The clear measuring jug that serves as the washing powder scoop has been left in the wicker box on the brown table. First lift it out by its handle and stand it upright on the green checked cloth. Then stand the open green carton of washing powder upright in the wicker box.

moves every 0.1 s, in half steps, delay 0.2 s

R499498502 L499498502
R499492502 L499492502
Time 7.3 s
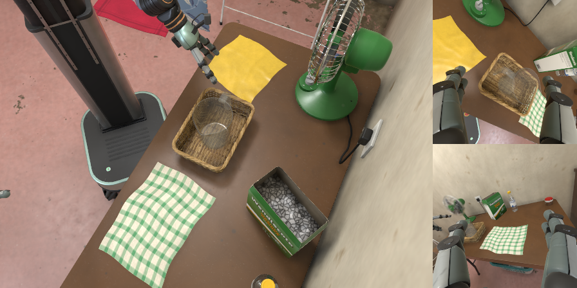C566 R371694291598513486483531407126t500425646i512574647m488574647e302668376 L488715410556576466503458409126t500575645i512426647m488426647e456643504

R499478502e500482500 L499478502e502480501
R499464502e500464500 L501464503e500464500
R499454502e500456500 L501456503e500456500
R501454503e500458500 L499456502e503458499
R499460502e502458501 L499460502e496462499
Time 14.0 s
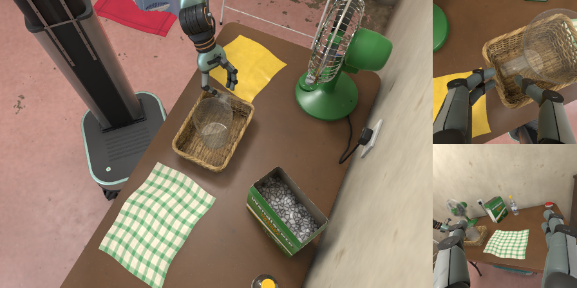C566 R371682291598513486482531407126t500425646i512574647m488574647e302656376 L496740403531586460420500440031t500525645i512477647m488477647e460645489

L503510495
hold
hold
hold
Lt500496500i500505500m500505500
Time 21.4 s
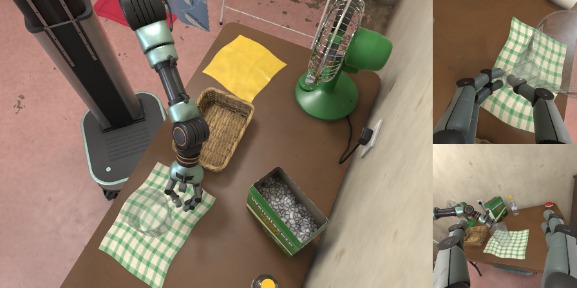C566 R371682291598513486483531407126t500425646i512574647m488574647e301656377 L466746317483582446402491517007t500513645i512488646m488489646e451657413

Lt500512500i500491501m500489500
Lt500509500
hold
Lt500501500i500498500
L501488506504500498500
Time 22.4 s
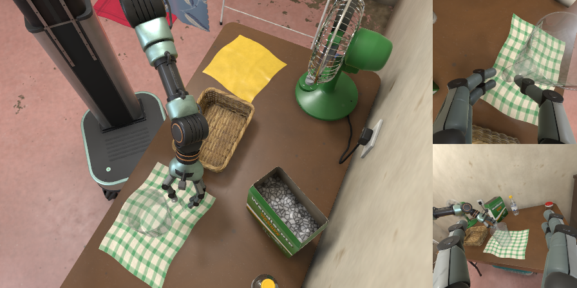C566 R371682291598513486483531407126t500425646i512574647m488574647e301656377 L467740320485587453402492517030t500524645i512478646m488477646e450659418

L503456517511500498500
hold
L501496503
hold
hold
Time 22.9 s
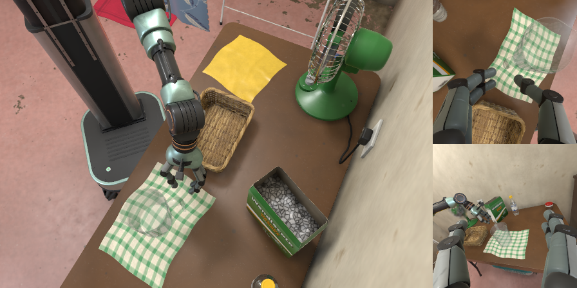C566 R371682291598513486483531407126t500425646i512574647m488574647e301656376 L469729325488592462401494516030t500524645i512477646m488477646e449660421

hold
L499498502
L498498499
hold
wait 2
L512482501498496499500t500509500i500491500m500491500
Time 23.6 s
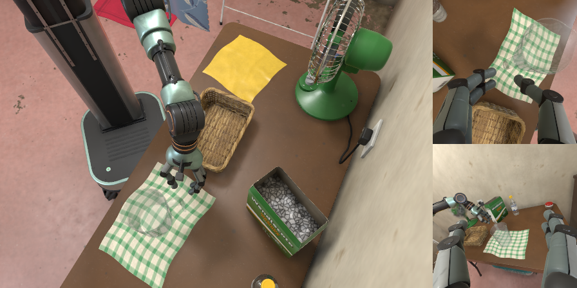C566 R371682291598513486483531407126t500425646i512574647m488574647e301656376 L469729324488592462401494516030t500524645i512477646m488477646e449660421

L526464498498490499500t500517500i500482500m500482500
L541448493498484499500t500524500i500475500m500476500
L550438490498480499500t500526500i500473500m500473500
L559430491498478499500t500526500i500472500m500476500
L563426489498478499500t500521500i500482500m500481500
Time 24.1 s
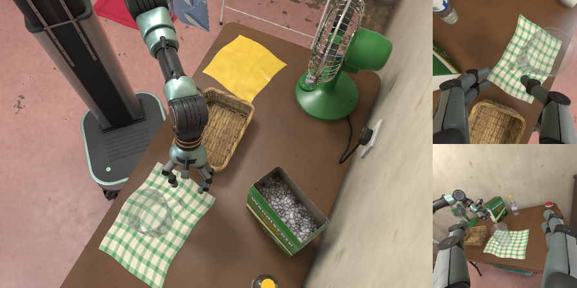C566 R371682291598513486483531407126t500425646i512574647m488574647e301656376 L475720323492591460400495507069t500544646i512458647m488458647e453659421

L567424487497476498500i500486500m500485500
L567430487497474498500
L569432486497472498500t500503500
L574434487498470496500
L577446486498470496500
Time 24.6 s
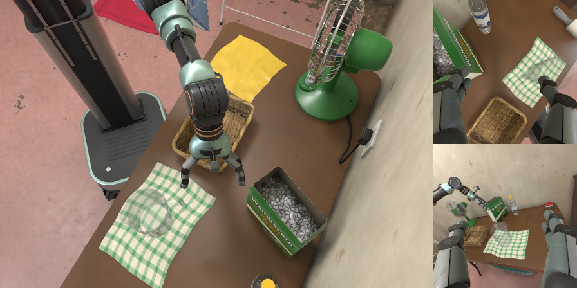C566 R371682291598513486483531407126t500425646i512574647m488574647e301656376 L496699319505590457402496481121t500569646i512431647m488431647e464655418

L583450484498468496500
L584458482498466496500
L587464481498466496500
L578474485498470496500
L568480488499472494500
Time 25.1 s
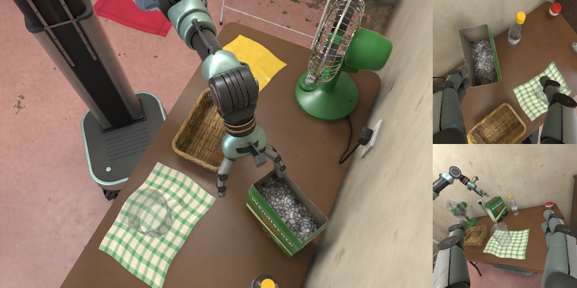C566 R371682291598513486483531407126t500425646i512574647m488574647e301656377 L519687314520589460412498453123t500570646i512431647m488431647e473646409

L552488491501478496500
L535492495499486497500
L518496498498492499500
hold
hold
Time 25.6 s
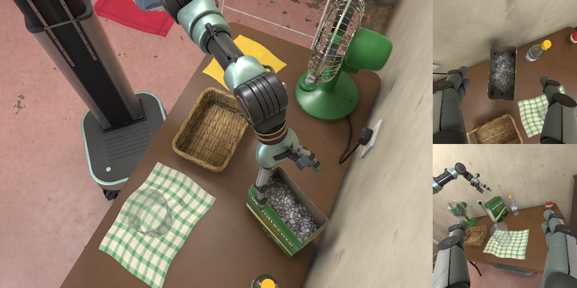C566 R371682291598513486482531407126t500425646i512574647m488574647e301656377 L532684311529589463421500438123t500570646i512431647m488431647e477640402

hold
hold
hold
R499508502e503508495 L499506502e498508496
R501524503e503524495 L498522503e498522496
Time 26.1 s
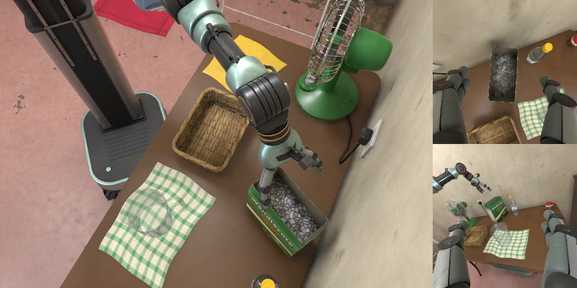C566 R371682291598513486483531407126t500425646i512574647m488574647e301656377 L532684311529588463422500438123t500570646i512431647m488431647e477640402

R501538503e505536496 L498538503e498536496
R499548502e506542494 L499550502e498540496
R499548502e506542494 L501548503e498540496
R499542502e503540495 L499540502e498540496
R499538502e502540497 L499538502e499540497
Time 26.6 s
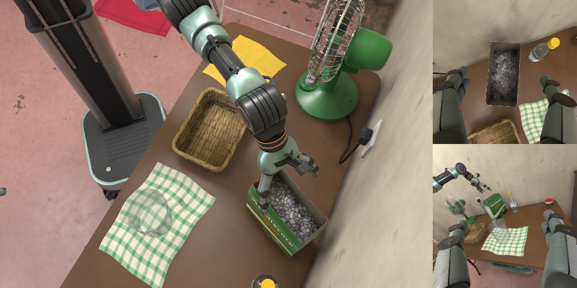C566 R371694291598513486483531407126t500425646i512574647m488574647e302665376 L532697311529588463422500438123t500570646i512431647m488431647e476649402

R499536502e502540497 L499536502e499540494
R499530502e498542499 L501530503e501538496
R499514502e498530499 L501514503e502528497
hold
L498496503
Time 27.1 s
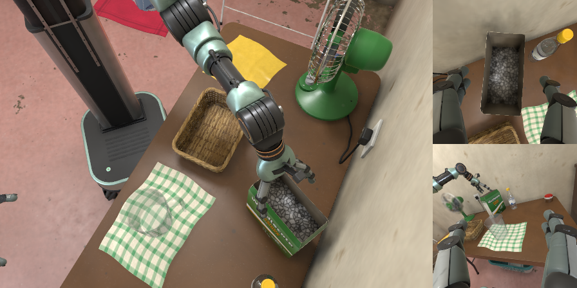C566 R371702291598513486483531407126t500425646i512574647m488574647e301676376 L532704311529588463422500438123t500570646i512431647m488431647e477660402

R499500504
hold
L499500502
L505514496500502500500
L512534489500506500500
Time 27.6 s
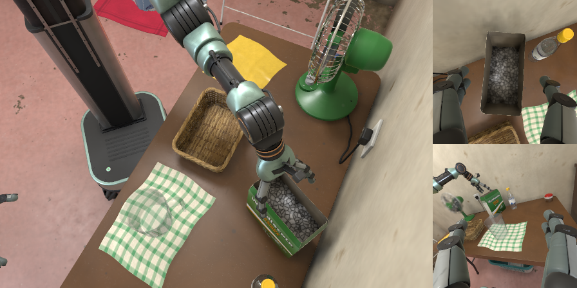C566 R371702291598513486483531407126t500425646i512574647m488574647e301676377 L532704311529588463422500438123t500570646i512431647m488431647e477660402

L512550489500506500500
L508560491498504499500
L504556498498502499500
L501546503
L499524502
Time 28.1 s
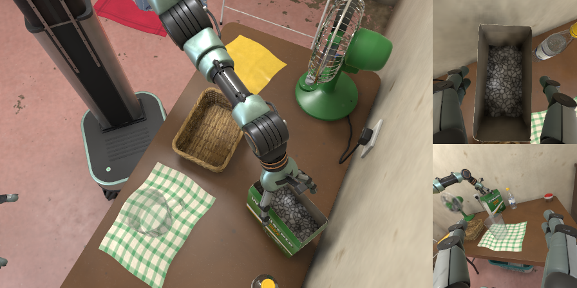C566 R371702291598513486482531407126t500425646i512574647m488574647e301676377 L534718308527588462419500441123t500570646i512431647m488431647e476657398

L498508503
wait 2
Lt500498500
Lt500495500i500503500m500504500
hold
Lt500496499i500503499m500504499
Li500503499m500503499
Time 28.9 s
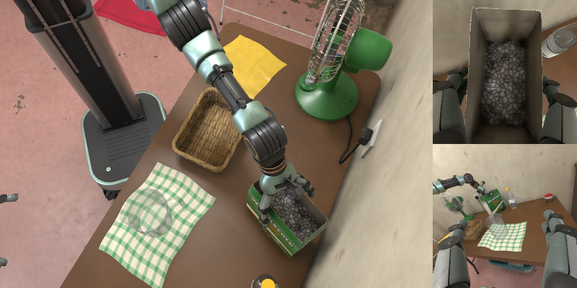C566 R371702291598513486483531407126t500425646i512574647m488574647e301676377 L534722308528588462419500441110t500564645i512436647m488437646e476656397

Lt500498500i500503500m500504500
Lt500498500i500505500m500505500
Lt500497500i500505500m500505500
Lt500497500m500505500
Lt500497500i500504500m500505500
Lt500497500i500505500m500505500
Lt500497500i500505500m500505500
Lt500497500i500505500m500505500
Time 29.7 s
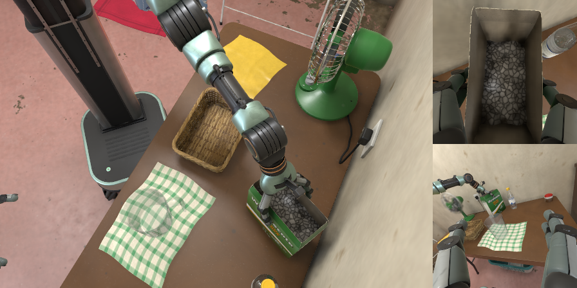C566 R371702291598513486483531407126t500425646i512574647m488574647e301676377 L534722308528588462419500441098t500559645i512444647m488445646e476656397

Lt500501500i500505500m500501500
Lt500495501m500505501
Lt500484501i500511501m500512501
Lt500474500i500518500m500520500
Lt500473499i500520500m500521499
Lt500473499i500522500m500523499
hold
Li500522499
hold
R499492502e502492497 L499490502e500488493
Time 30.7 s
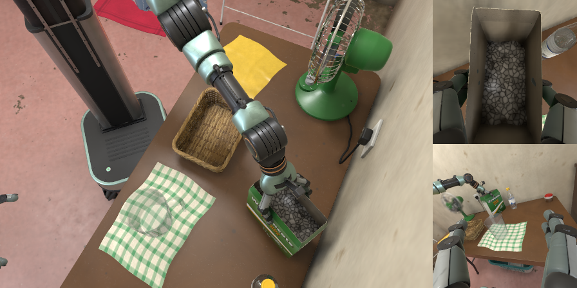C566 R371702291598513486483531407126t500425646i512574647m488574647e301676377 L534722308528588462419500441091t500556646i512447647m488448647e476656397

R499478502e502478497 L499478502e500474493
R498462503e502464497 L499458502e501460496
R497450505e501456498 L499434502e501454498
R494440506e499454497 L496418502e503452499
R493448507e503456495 L494422506e502456501
R495454504e506458494 L494434506e501454498
